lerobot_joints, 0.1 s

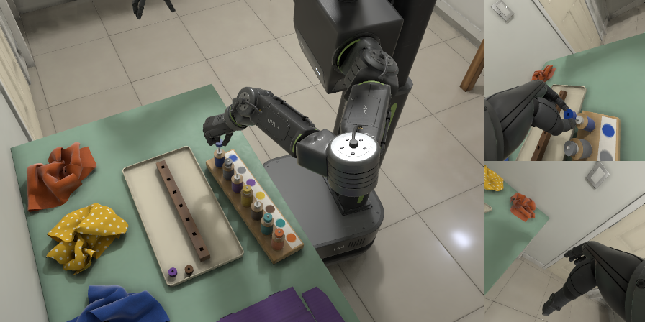R joints -19 127 21 120 90 -46 55, 494 -282 247, 0 0 -100, 100 0 0, 81, tips 13 -10 103, 18 89 104, 3 90 105, -11 90 102, -24 88 86. L joints 109 60 -116 137 57 -53 59, 424 138 123, 0 0 -100, -87 50 0, 8, tips 13 -24 104, 13 -51 105, 6 -38 52, -9 -35 47, -18 -35 43. Torso joints 614. Base. Camera 594 910 1065, -18 -58 -79, -96 29 0
{"right_j1.pos": -18.6, "right_j2.pos": 127.2, "right_j3.pos": 21.4, "right_j4.pos": 119.9, "right_j5.pos": 89.7, "right_j6.pos": -46.1, "right_j7.pos": 54.7, "right_grip.pos": 100, "right_thumb_x.pos": 12.5, "right_thumb_y.pos": -10.4, "right_thumb_z.pos": 103.3, "right_index_x.pos": 17.8, "right_index_y.pos": 89.0, "right_index_z.pos": 104.3, "right_middle_x.pos": 3.3, "right_middle_y.pos": 89.6, "right_middle_z.pos": 105.3, "right_ring_x.pos": -10.6, "right_ring_y.pos": 89.9, "right_ring_z.pos": 102.2, "right_little_x.pos": -23.7, "right_little_y.pos": 87.8, "right_little_z.pos": 85.8, "left_j1.pos": 108.6, "left_j2.pos": 60.0, "left_j3.pos": -116.1, "left_j4.pos": 136.7, "left_j5.pos": 56.8, "left_j6.pos": -53.1, "left_j7.pos": 59.3, "left_grip.pos": 10, "left_thumb_x.pos": 13.1, "left_thumb_y.pos": -23.6, "left_thumb_z.pos": 104.3, "left_index_x.pos": 13.1, "left_index_y.pos": -50.5, "left_index_z.pos": 105.1, "left_middle_x.pos": 5.5, "left_middle_y.pos": -37.8, "left_middle_z.pos": 52.4, "left_ring_x.pos": -8.7, "left_ring_y.pos": -35.2, "left_ring_z.pos": 47.3, "left_little_x.pos": -18.2, "left_little_y.pos": -34.9, "left_little_z.pos": 42.9, "t1.pos": 614.2, "forward.pos": 0.0, "left.pos": 0.0, "turn_left.pos": 0.0}

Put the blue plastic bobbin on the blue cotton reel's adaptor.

{"right_j1.pos": -18.5, "right_j2.pos": 127.2, "right_j3.pos": 21.4, "right_j4.pos": 119.9, "right_j5.pos": 89.7, "right_j6.pos": -46.1, "right_j7.pos": 54.7, "right_grip.pos": 100, "right_thumb_x.pos": 12.5, "right_thumb_y.pos": -10.3, "right_thumb_z.pos": 103.3, "right_index_x.pos": 17.8, "right_index_y.pos": 89.0, "right_index_z.pos": 104.3, "right_middle_x.pos": 3.3, "right_middle_y.pos": 89.6, "right_middle_z.pos": 105.3, "right_ring_x.pos": -10.6, "right_ring_y.pos": 89.9, "right_ring_z.pos": 102.2, "right_little_x.pos": -23.7, "right_little_y.pos": 87.8, "right_little_z.pos": 85.8, "left_j1.pos": 108.2, "left_j2.pos": 60.0, "left_j3.pos": -116.2, "left_j4.pos": 136.7, "left_j5.pos": 56.4, "left_j6.pos": -52.9, "left_j7.pos": 59.5, "left_grip.pos": 0, "left_thumb_x.pos": 14.6, "left_thumb_y.pos": -37.9, "left_thumb_z.pos": 100.5, "left_index_x.pos": 15.9, "left_index_y.pos": -37.1, "left_index_z.pos": 100.5, "left_middle_x.pos": 5.5, "left_middle_y.pos": -37.8, "left_middle_z.pos": 52.3, "left_ring_x.pos": -8.9, "left_ring_y.pos": -35.4, "left_ring_z.pos": 47.2, "left_little_x.pos": -17.9, "left_little_y.pos": -34.9, "left_little_z.pos": 42.8, "t1.pos": 614.3, "forward.pos": 0.0, "left.pos": 0.1, "turn_left.pos": 0.0}
